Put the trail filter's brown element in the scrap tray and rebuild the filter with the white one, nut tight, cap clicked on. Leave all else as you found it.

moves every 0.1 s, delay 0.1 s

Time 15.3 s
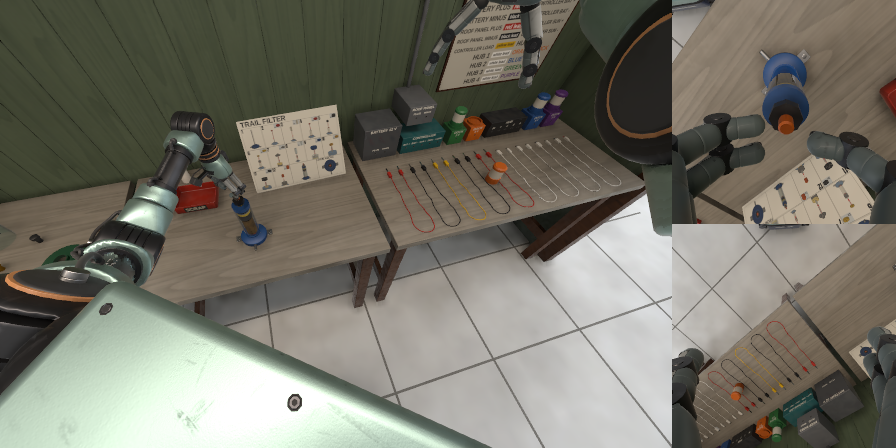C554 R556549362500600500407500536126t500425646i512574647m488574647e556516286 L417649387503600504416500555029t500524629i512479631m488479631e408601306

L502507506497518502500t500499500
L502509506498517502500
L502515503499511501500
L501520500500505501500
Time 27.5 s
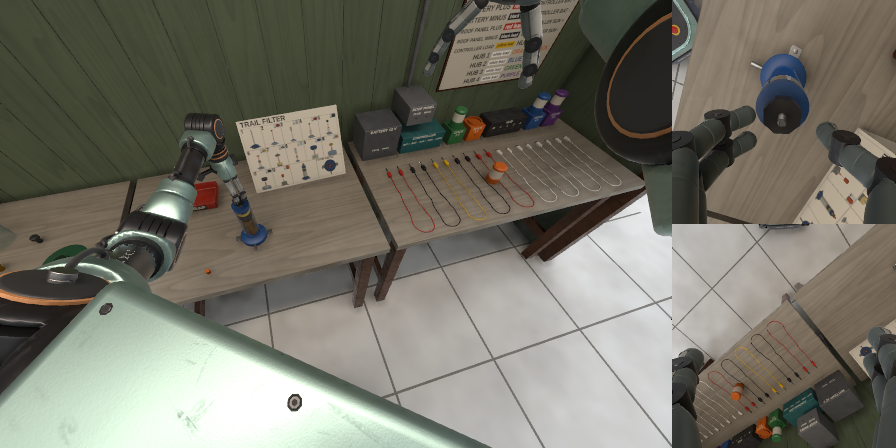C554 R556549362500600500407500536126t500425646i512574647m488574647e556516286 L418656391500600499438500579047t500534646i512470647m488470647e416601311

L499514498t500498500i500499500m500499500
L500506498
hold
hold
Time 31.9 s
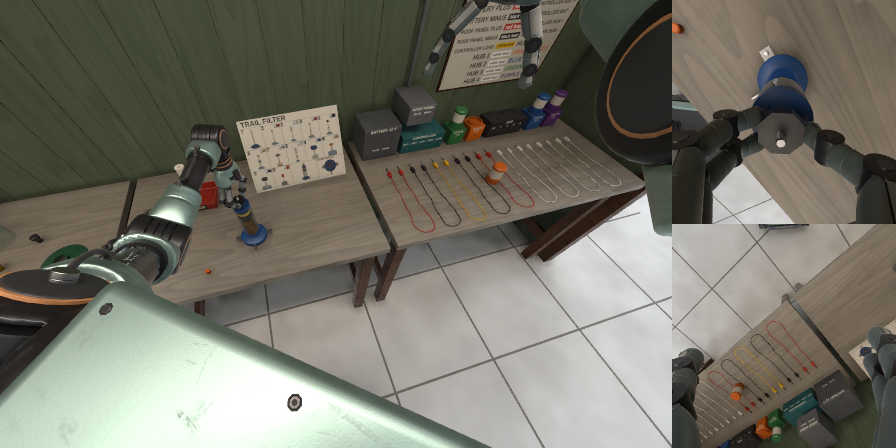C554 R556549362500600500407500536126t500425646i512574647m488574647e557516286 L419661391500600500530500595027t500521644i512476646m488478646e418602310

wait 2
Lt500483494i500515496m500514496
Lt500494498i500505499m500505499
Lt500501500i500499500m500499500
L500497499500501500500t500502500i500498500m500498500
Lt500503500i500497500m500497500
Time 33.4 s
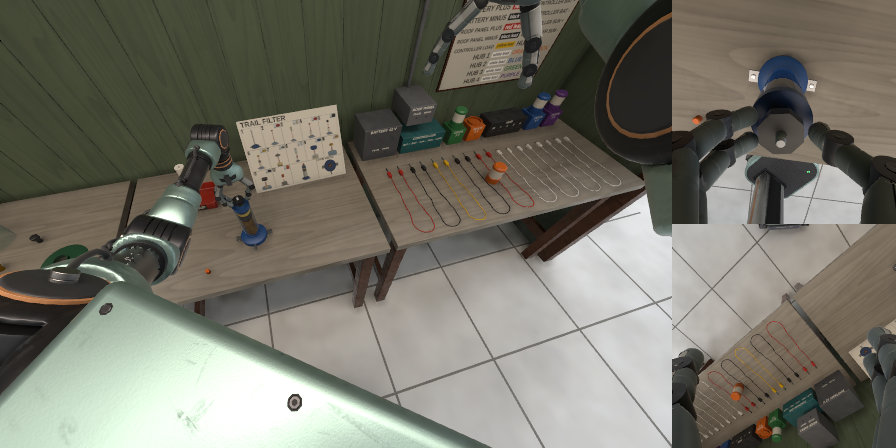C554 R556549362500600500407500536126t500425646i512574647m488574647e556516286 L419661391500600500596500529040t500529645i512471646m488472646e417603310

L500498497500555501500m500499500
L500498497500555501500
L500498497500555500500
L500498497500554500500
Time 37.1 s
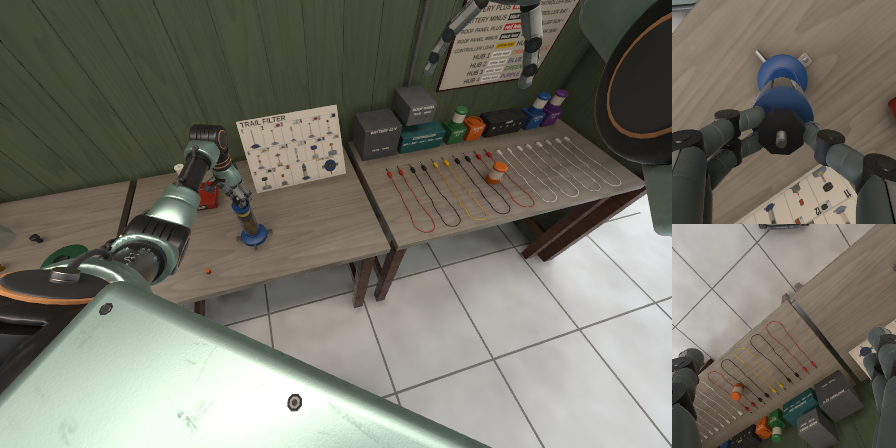C554 R556548362500600500407500536126t500425646i512574647m488574647e557516286 L418661390500600500408500538027t500522645i512477646m488477646e417602310

L501497498501446500500i500520493
L501497498501445500500t500476490m500518494
L501497498501445500500
L501497498500446500500
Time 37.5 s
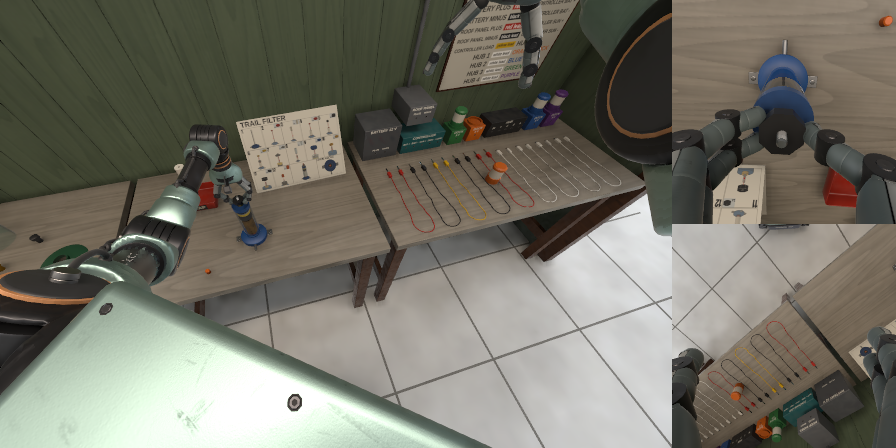C554 R556548362500600500407500536126t500425646i512574647m488574647e556516286 L418661390500600500408500462027t500522645i512478646m488478646e417603310

L501497498500445500500
L501497498500445500500
L501497498501446500500
L501497498501446500500
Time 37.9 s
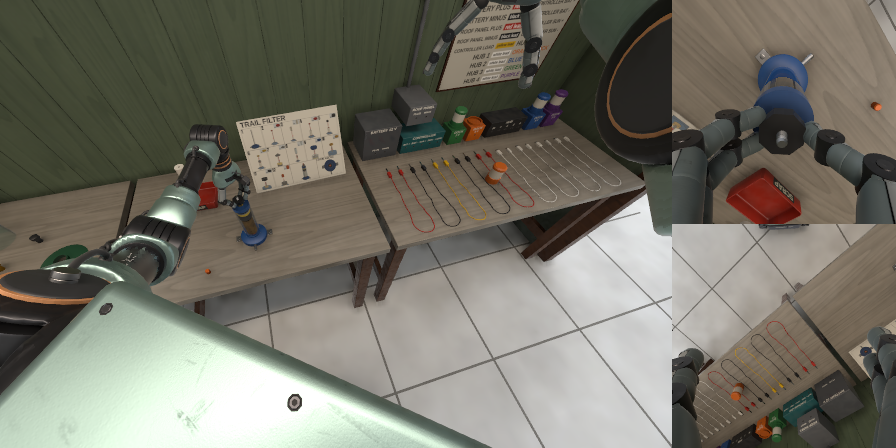C554 R556549362500600500407500536126t500425646i512574647m488574647e556516286 L418661390500600500462500407027t500522645i512478646m488478646e417603310

L501497498501445500500
L501497499500445500500
L501497499500446500500
L501497499501446500500
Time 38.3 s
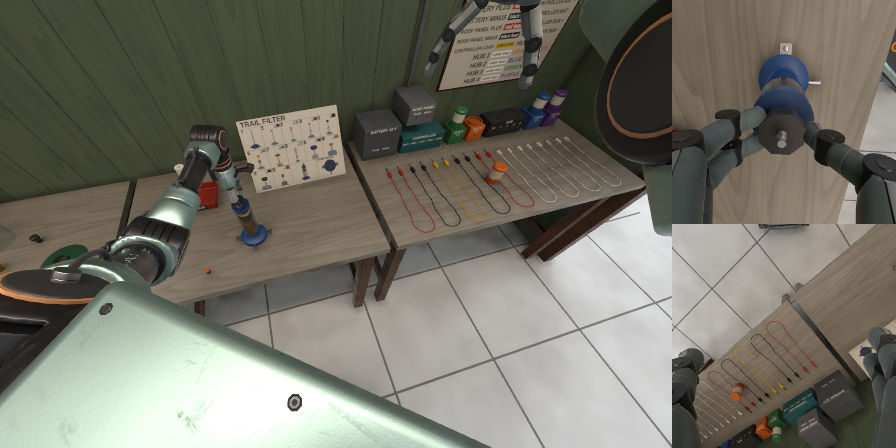C554 R556549362500600500407500536126t500425646i512574647m488574647e556516286 L419661390500600500538500408027t500522645i512478646m488478646e417603310

L501497499501445500500
L501497499501445500500
L501497499500446500500
L501497499500446500500
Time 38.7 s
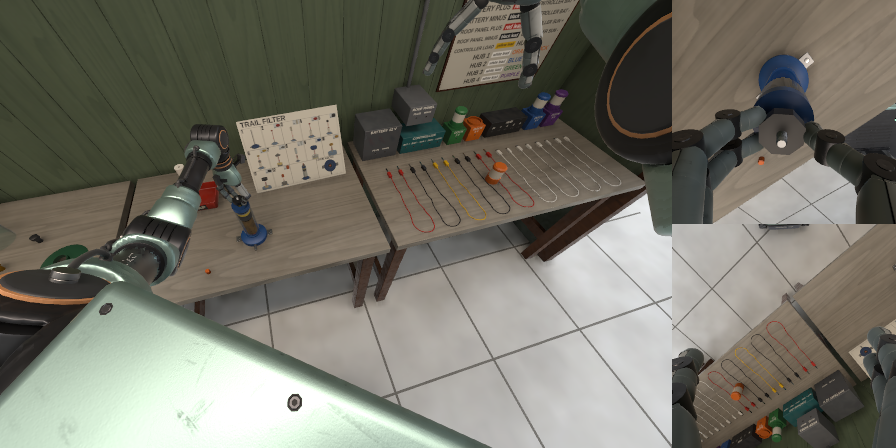C554 R556548362500600500407500536126t500425646i512574647m488574647e556516286 L419661390500600500592500462027t500522645i512478646m488478646e417603310

L501497499501445500500
L500497499501445500500
L500497499501446500500
L500497499500446500500
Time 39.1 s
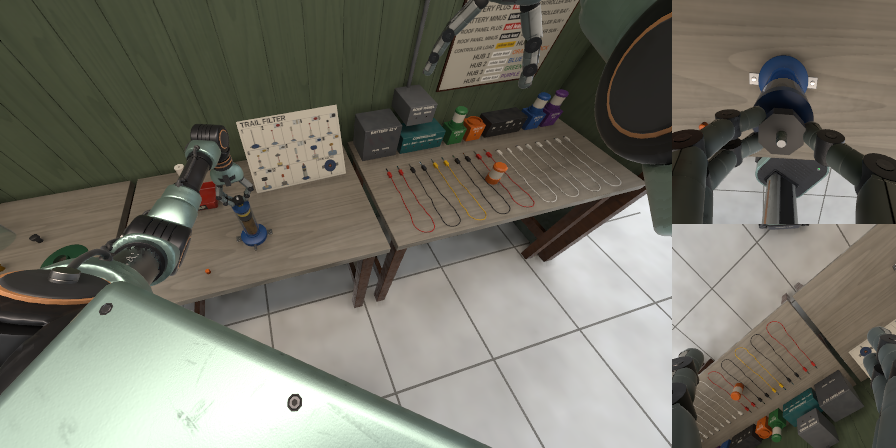C554 R556549362500600500407500536126t500425646i512574647m488574647e556516286 L419661390500600500592500538027t500522645i512478646m488478646e417602310

L500497498500445500500
L500497498500448500500
L500497498501467500500
L501497498501487500500
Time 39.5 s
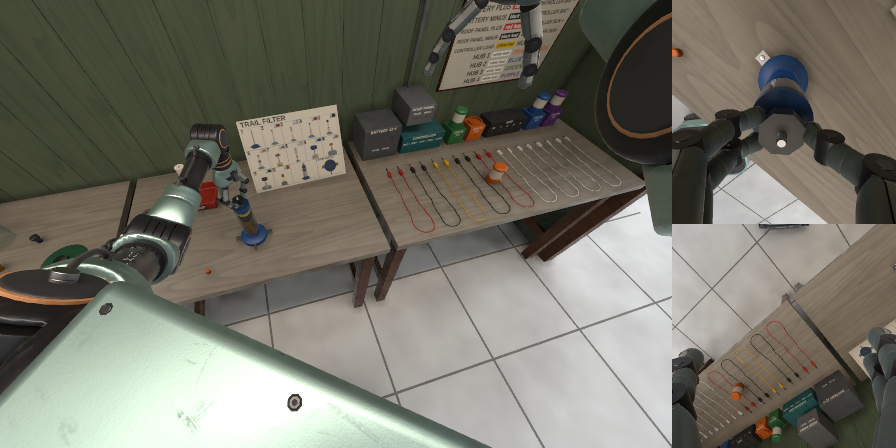C554 R556549362500600500407500536126t500425646i512574647m488574647e556516286 L419661391500600500541500591027t500522645i512478646m488478646e417602310

hold
L501497498500500500500
Lt500482493i500515495m500514496
Lt500494498i500505499m500505499
Lt500501500i500499500m500499500
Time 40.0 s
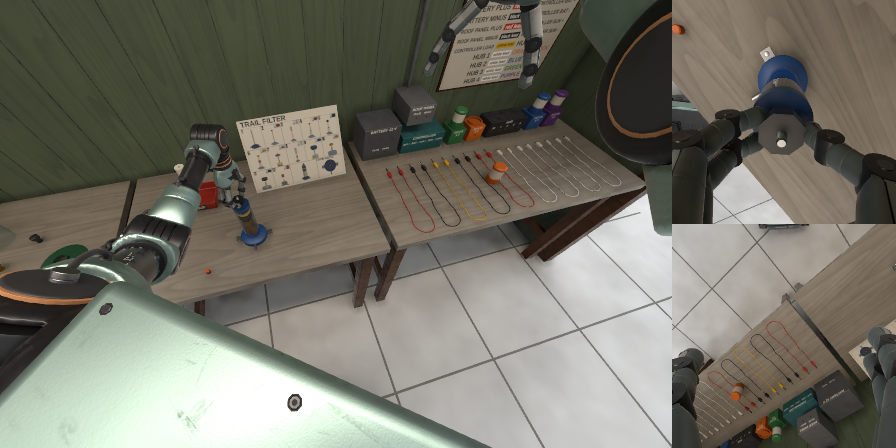C554 R556549362500600500407500536126t500425646i512574647m488574647e556516286 L419661391500600500530500595028t500522645i512477646m488477646e417602310

L501497498500501500500t500502500i500498500m500498500
Lt500503500i500497500m500497500
L501498498500501500500t500504500i500496500m500496500
L501499498500504500500t500506500i500495500m500495500
L500499498500521500500i500497500m500497500
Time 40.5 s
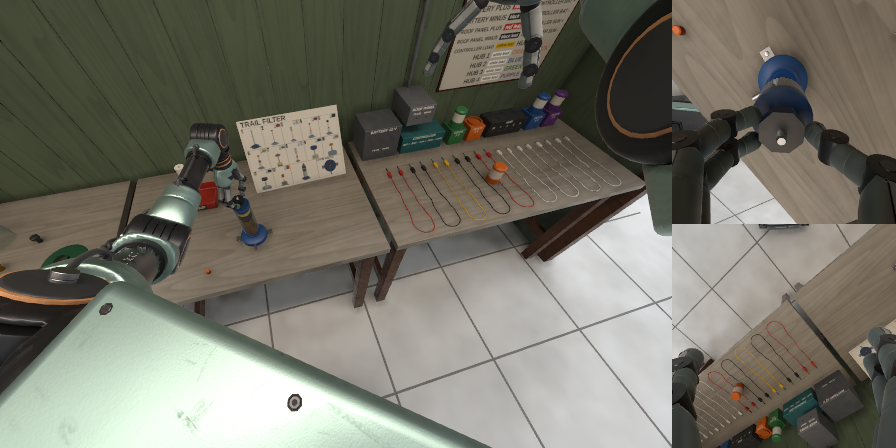C554 R556549362500600500407500536126t500425646i512574647m488574647e556516286 L419660391500600500531500595035t500526645i512474647m488474647e417602310

L500499498500540500500
L501498498500550500500
L501498497500553500500
L501498497500555500500
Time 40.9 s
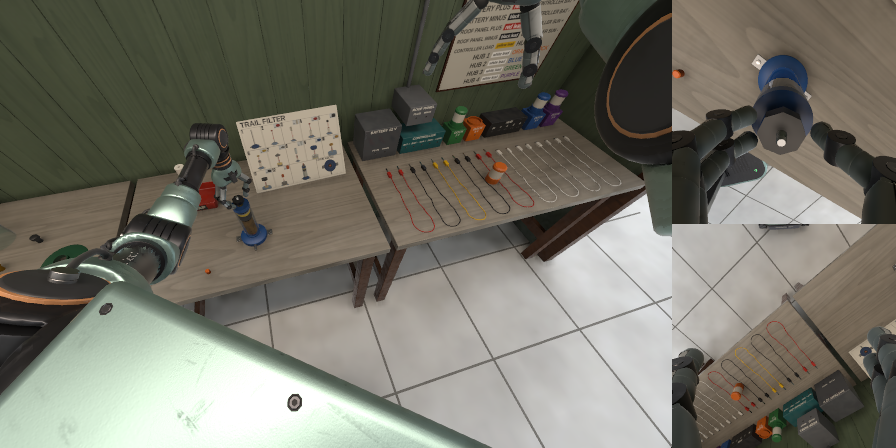C554 R556549362500600500407500536126t500425646i512574647m488574647e556516286 L419661391500600500571500571042t500530645i512471647m488471647e417602310

L501499497500554501500
L501499498500555500500
L501499498500555500500
L500498498500556500500
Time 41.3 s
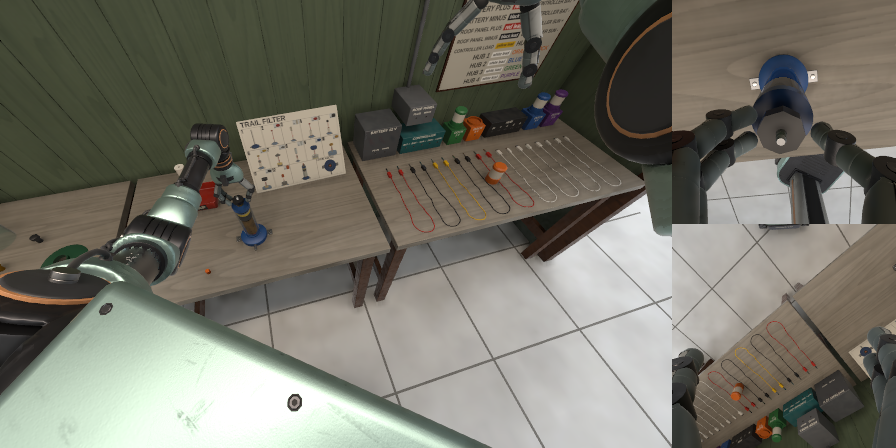C554 R556549362500600500407500536126t500425646i512574647m488574647e556516286 L419661390500600500600500500043t500530645i512471647m488471647e417602310

L500498497500554500500
L500498497500555500500
L500498498500555500500
L500498498500555500500
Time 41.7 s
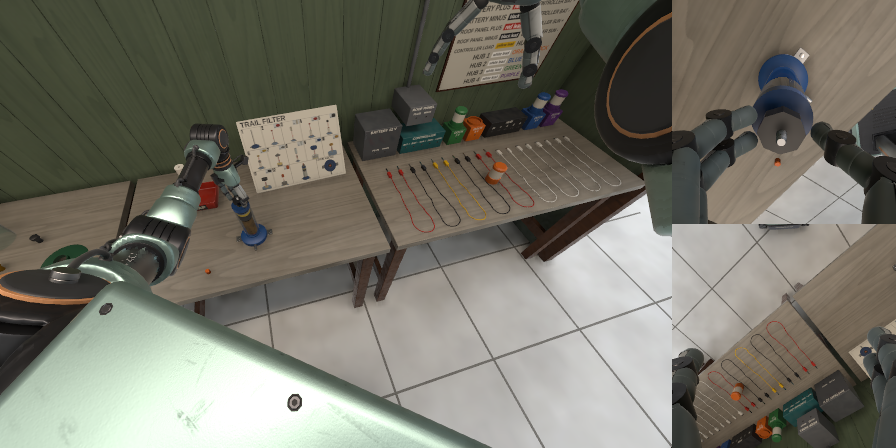C554 R556549362500600500407500536126t500425646i512574647m488574647e556516286 L419661390500600500570500429043t500530645i512471647m488471647e417603310

L500498498500554500500
L500499498500555500500
L500499499500555500500
L500498499500555500500
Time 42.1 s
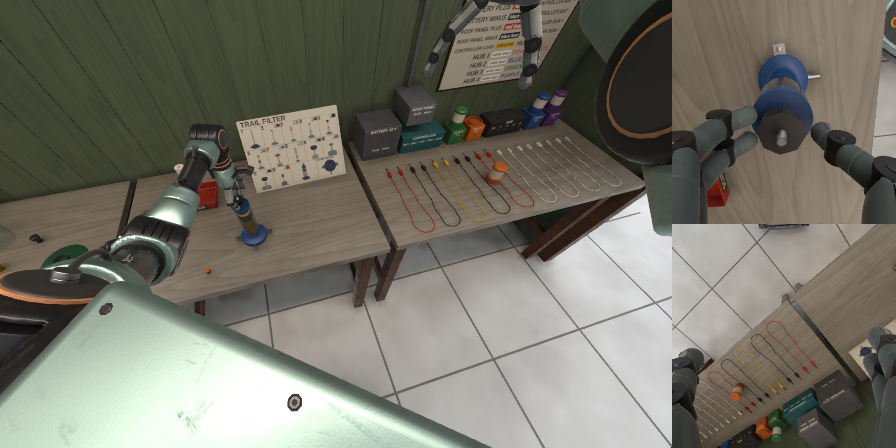C554 R556549362500600500407500536126t500425646i512574647m488574647e556516286 L418661390500600500499500400043t500530645i512471647m488471647e417603310

L500498499500555500500
L500498498500555500500
L500498498500555500500
L500498499500555500500
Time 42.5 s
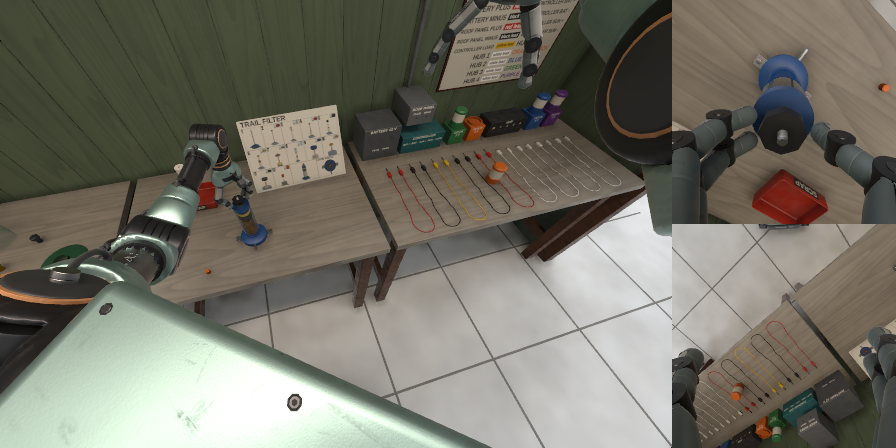C554 R556549362500600500407500536126t500425646i512574647m488574647e556516286 L418661390500600500429500429043t500530645i512471647m488471647e417602310

L500499499500555500500
L501499499500555501500
L501499499500555501500
L501498499500555500500
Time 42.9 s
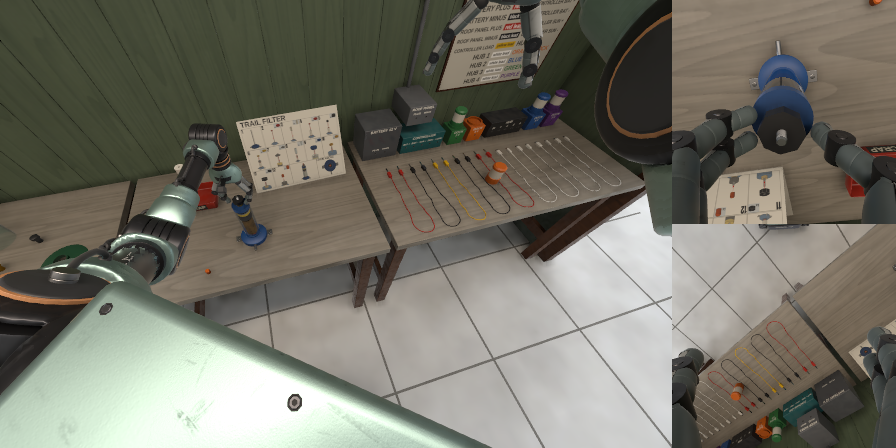C554 R556549362500600500407500536126t500425646i512574647m488574647e556516286 L418661390500600500400500500043t500530645i512471647m488471647e417602310

L501498499500555500500
L500498499500554500500
L501498499500551500500
L501498498500533500500
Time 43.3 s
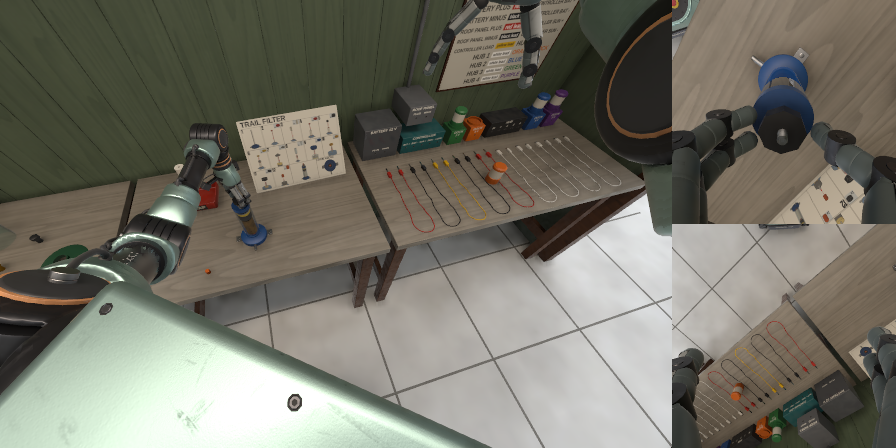C554 R556549362500600500407500536126t500425646i512574647m488574647e556516286 L418661391500600500430500571043t500530645i512471647m488471647e417602310

hold
hold
L500499498501500500500
hold
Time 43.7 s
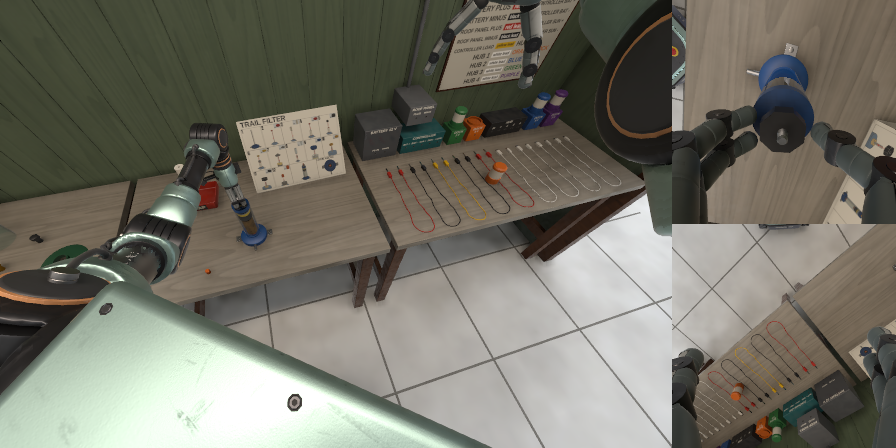C554 R556549362500600500407500536126t500425646i512574647m488574647e556516286 L418661391500600500453500588043t500530645i512471647m488471647e417602310

hold
Lt500496500i500504500m500504500
L501498499500499500500t500489500i500512500m500512500
Lt500489500i500512500m500512500
